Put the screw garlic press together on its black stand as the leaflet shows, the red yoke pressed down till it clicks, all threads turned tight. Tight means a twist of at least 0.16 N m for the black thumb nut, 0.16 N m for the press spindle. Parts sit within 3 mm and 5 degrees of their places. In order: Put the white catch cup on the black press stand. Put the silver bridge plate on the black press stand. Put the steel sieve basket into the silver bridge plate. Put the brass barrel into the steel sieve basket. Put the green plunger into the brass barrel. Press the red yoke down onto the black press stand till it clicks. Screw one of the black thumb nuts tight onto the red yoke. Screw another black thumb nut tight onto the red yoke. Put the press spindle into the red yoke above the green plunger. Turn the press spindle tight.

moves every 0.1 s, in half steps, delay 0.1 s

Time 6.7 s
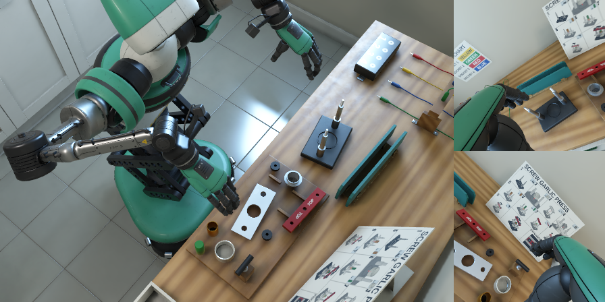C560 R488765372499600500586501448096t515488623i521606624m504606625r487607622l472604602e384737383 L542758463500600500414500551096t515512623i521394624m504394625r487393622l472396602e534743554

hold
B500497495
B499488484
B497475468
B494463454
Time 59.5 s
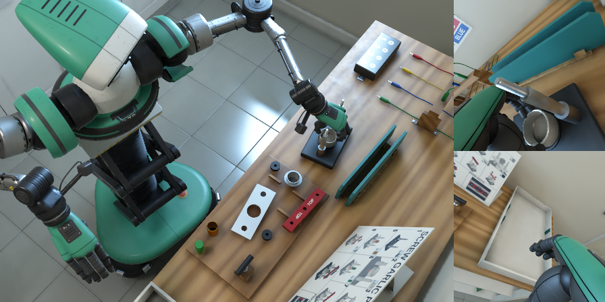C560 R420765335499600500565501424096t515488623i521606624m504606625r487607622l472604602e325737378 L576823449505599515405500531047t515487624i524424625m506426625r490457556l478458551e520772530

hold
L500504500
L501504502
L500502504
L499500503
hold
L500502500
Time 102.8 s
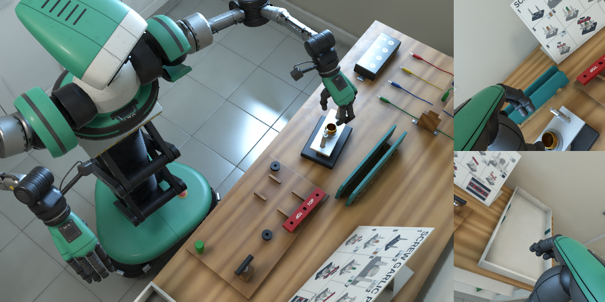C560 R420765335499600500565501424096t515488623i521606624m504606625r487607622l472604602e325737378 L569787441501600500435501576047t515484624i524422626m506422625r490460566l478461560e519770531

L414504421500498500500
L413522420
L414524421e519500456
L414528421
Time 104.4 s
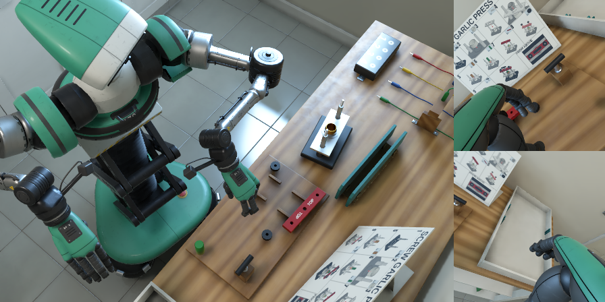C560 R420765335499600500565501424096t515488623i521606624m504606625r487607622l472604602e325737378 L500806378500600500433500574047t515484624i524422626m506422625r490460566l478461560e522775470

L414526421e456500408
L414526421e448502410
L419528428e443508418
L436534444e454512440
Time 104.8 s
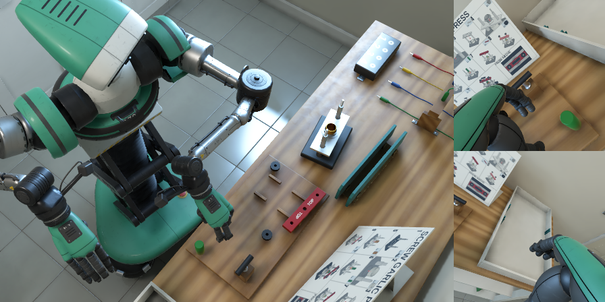C560 R420765335499600500565501424096t515488623i521606624m504606625r487607622l472604602e325737378 L482811362500600501433500574047t515484624i524422626m506422625r490460566l478461560e512775452

L459532464498498501500
L483520484
hold
hold
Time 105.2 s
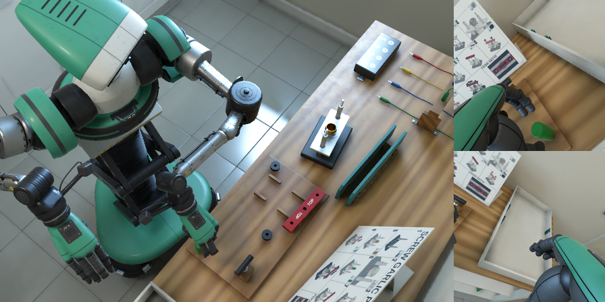C560 R420765335499600500565501424096t515488623i521606624m504606625r487607622l472604602e325737378 L477816357500600500432500573047t515484624i524422626m506422625r490460566l478461560e508777447

hold
L498510501t500499500i500502500m500502500
L501520502499502498500t500495500i500505500m500505500
L501524502i500506500m500505500
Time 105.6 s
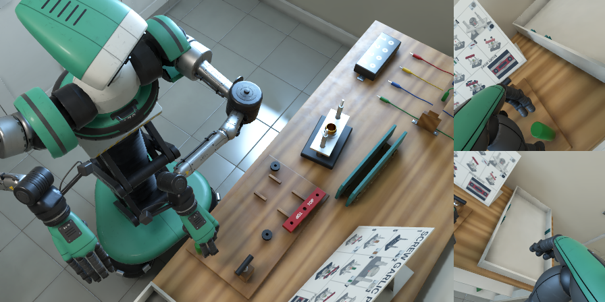C560 R420765335499600500565501424096t515488623i521606624m504606625r487607622l472604602e325737378 L477818357500600500432500574044t515483624i524424626m506424625r490460566l478461560e508778447

L501516502t500496500i500506500m500505500
Lt500496500i500506500m500505500
L500502500t500496500i500506500m500505500
Lt500496500i500506500m500505500
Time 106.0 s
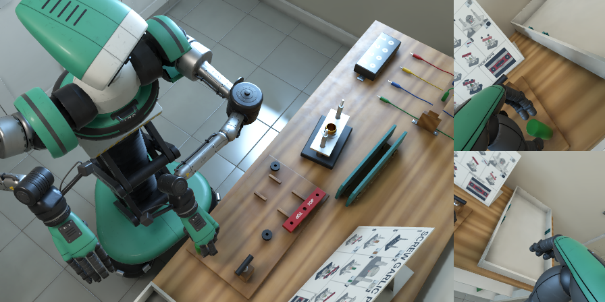C560 R420765335499600500565501424096t515488623i521606624m504606625r487607622l472604602e325737378 L477820357501600499433501574031t515478624i524432626m506430625r490460566l478461560e508779447

Lt500496500i500506500m500505500
Lt500496500i500506500m500505500
Lt500495500i500506500m500505500
Lt500500499m500505500
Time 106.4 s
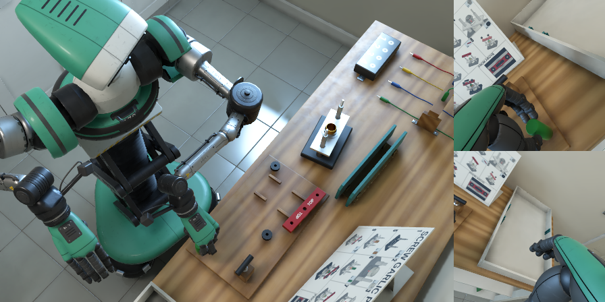C560 R420765335499600500565501424096t515488623i521606624m504606625r487607622l472604602e325737378 L477820357501600499433501574022t515474625i524438626m506436625r490460566l478461560e508779447

Lt500501500i499501499m500505500
Lm500505500
L502496504m500506500
L513482514t501494499i500503499m500501499
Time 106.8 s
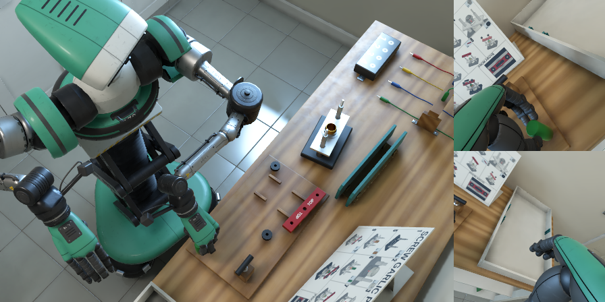C560 R420765335499600500565501424096t515488623i521606624m504606625r487607622l472604602e325737378 L477820358501600499433501574021t515477625i523439625m506442626r490460566l478461560e508779448

L528468526t501489498i500505499m500502498r500500498l501500498
L551458547t501484497i499507499m499504497r500500497
L569456565t501488498i499506499r500500497l501499497e551482571
L583456576i499507498r500500497e554480585
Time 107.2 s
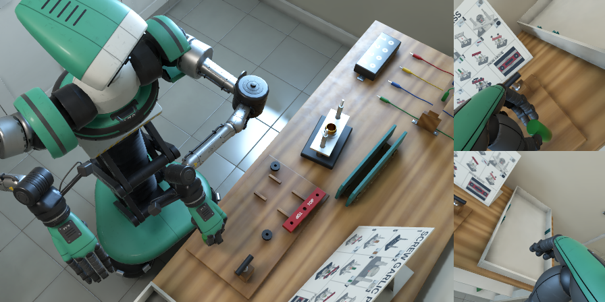C560 R420765335499600500565501424096t515488623i521606624m504606625r487607622l472604602e325737378 L486813366501600499433501574018t515474625i524440626m506441625r490460563l479461557e515777456

L584456578t501488497i499508497m500506497r500500497l501500498e548482592
L584456578t501487496i498509497r500500497l500500498e542484593
L581456577502502499500t501486496r500500497l500500498
L583456576r500500497l500500498
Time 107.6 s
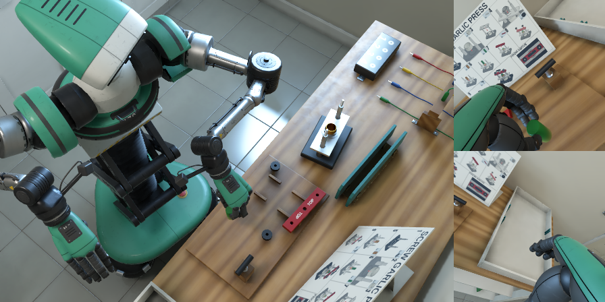C560 R420766335499600500565501424096t515488623i521606624m504606625r487607622l472604602e325737378 L503804381501600499433501574018t514474624i524441626m506442625r490460560l479460555e524774475

L583454576l500499498
L583456576t502486496r500499498l500499498
L581458577e507484594
L581458577500502500500t502490498i499506498m500503499r500499499l500499498
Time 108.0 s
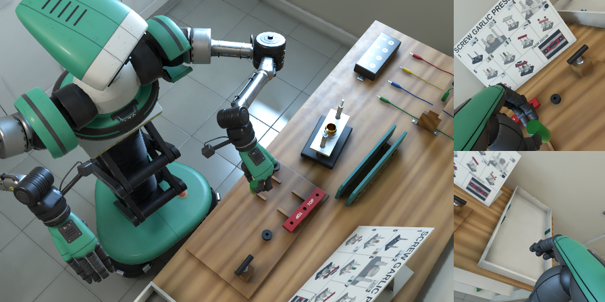C560 R420765335499600500565501424096t515488623i521606624m504606625r487607622l472604602e325737378 L519796396501600499433501575018t514474624i524440626m506442625r490459558l479459552e527772494

L581456577r499499499
L583456576i499507498
L583456576t501490498r499499499
L582456574r500498499
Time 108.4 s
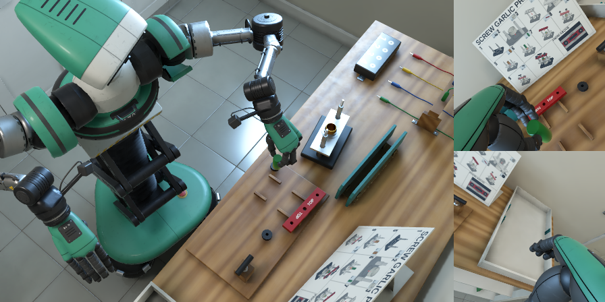C560 R420765335499600500565501424096t515488623i521606624m504606625r487607622l472604602e325737378 L536787412501600499434501575018t515474624i524440626m506441625r490458557l478458551e526770510

L580456575t501489498
L583456576t501490498
L583458576t501488497
L584466578501502497500t502489497
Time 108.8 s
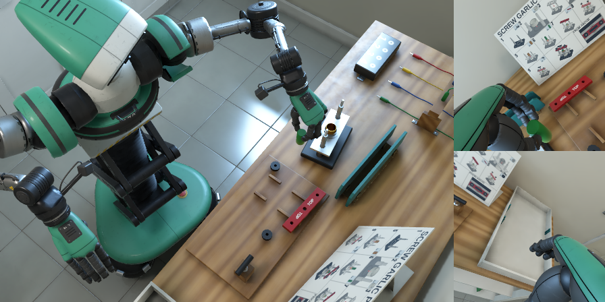C560 R420765335499600500565501424096t515488623i521606624m504606625r487607622l472604602e325737378 L553778427501600499434501575018t514474624i524441626m506441625r490457556l478458551e523769520

L584476578t502488497i498508497m500504498
L584498578t502486497i498509497m500505498
L581522572500500500500
L566558559
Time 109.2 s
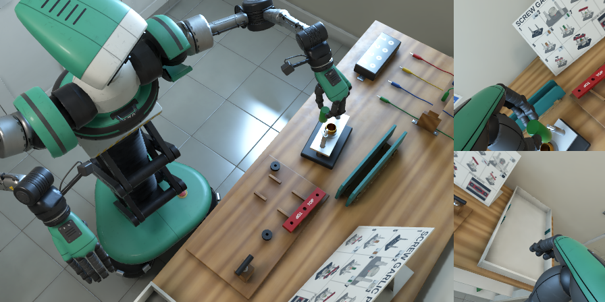C560 R420765335499600500565501424096t515488623i521606624m504606625r487607622l472604602e325737378 L570777442502600500435501576018t514474624i524441626m506442625r490457556l478458551e520769528

L547584544t502486496
L525590524
L511576510
L503544501
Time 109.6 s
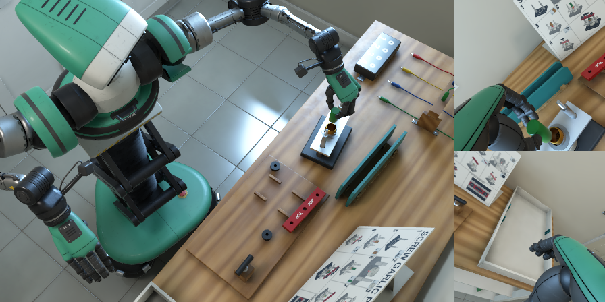C560 R420765335499600500565501424096t515488623i521606624m504606625r487607622l472604602e325737378 L576794448502600500435501576018t514474624i524440626m506441625r490457556l478458551e516770535

L500516500t502490498i499507497m500502499
Li499508497m500503499
hold
Li498507498m500503499
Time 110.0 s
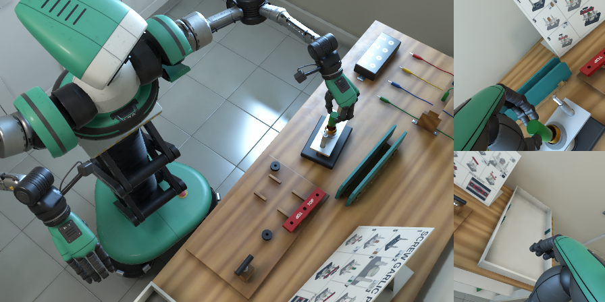C560 R420765335499600500565501424096t515488623i521606624m504606625r487607622l472604602e325737378 L576796448502600500435501576018t515474624i524441625m506441625r490457556l478458551e516770536

L500500500496500502500
L500500500492500502500
L503500501490500502500
L503500501488500503500
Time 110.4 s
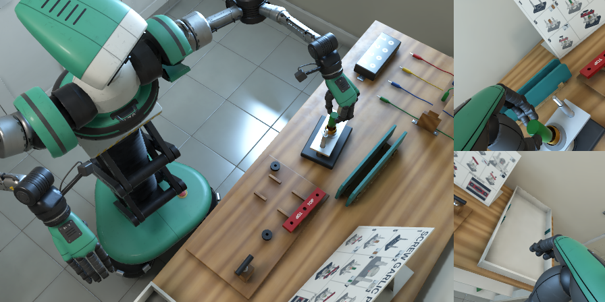C560 R420765335499600500565501424096t515488623i521606624m504606625r487607622l472604602e325737378 L576796448501600496435504576018t515474624i524440626m506441625r490457556l478458551e515770537

L503502501490500502500
hold
hold
hold
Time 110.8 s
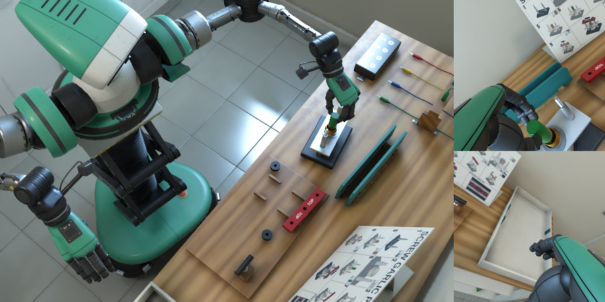C560 R420765335499600500565501424096t515488623i521606624m504606625r487607622l472604602e325737378 L577796448500600491435507575018t515474624i524440626m506441625r490457556l478458551e514770538

hold
hold
L497500499
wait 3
L500500500
L500504500
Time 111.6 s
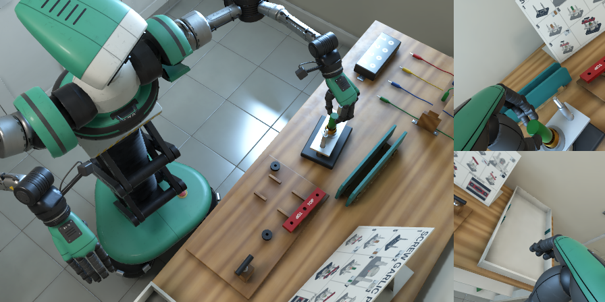C560 R420765335499600500565501424096t515488623i521606624m504606625r487607622l472604602e325737378 L577797448500600491435507575018t515474624i524440626m506441625r490457556l478458551e514770538

L500508500
L501510502
L500510500
L498510501t501490498i499508497m500502499
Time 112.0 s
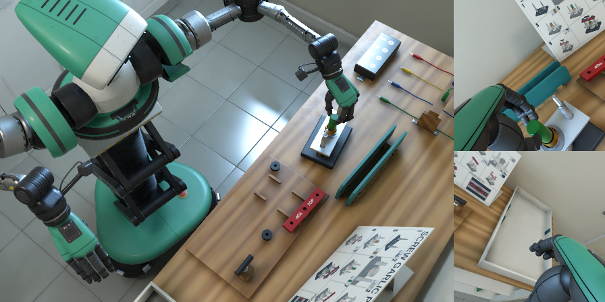C560 R420765335499600500565501424096t515488623i521606624m504606625r487607622l472604602e325737378 L577799448500600491435507575018t515474624i524440626m506441625r490457556l478458551e514770538

L498510501
L500510500
L500512500
L500512500
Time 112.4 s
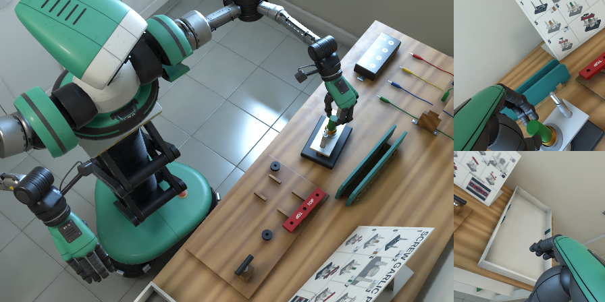C560 R420765335499600500565501424096t515488623i521606624m504606625r487607622l472604602e325737378 L577801448500600491435506575018t514474624i524441625m506441625r490457556l478458551e514770539

L500510500
L500510500
L500510500
L498512501
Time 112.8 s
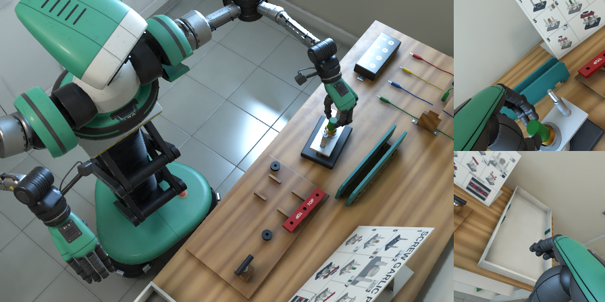C560 R420765335499600500565501424096t515488623i521606624m504606625r487607622l472604602e325737378 L577803448500600491435507575018t514474624i524441625m506441625r490457556l478458551e514770539

L498512501
L500512500
L500510500
L500510500
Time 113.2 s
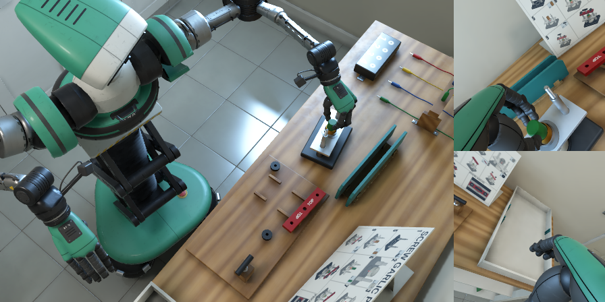C560 R420765335499600500565501424096t515488623i521606624m504606625r487607622l472604602e325737378 L577806448500600491435506575018t514474624i524441625m506441625r490457556l478458551e513770540

L500510500
L500510500
L500510500
L500510500
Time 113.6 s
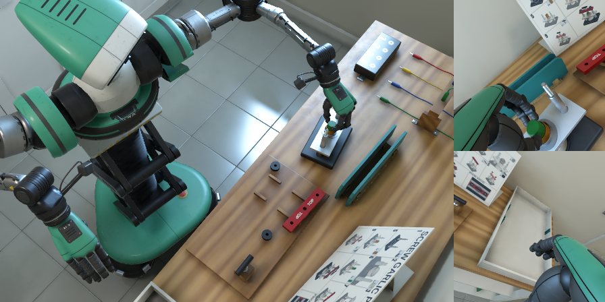C560 R420765335499600500565501424096t515488623i521606624m504606625r487607622l472604602e325737378 L577808448500600491435506575018t514474624i524441625m506441625r490457556l478458551e513770540

L500510500
L500512500
hold
L500498500t503488497
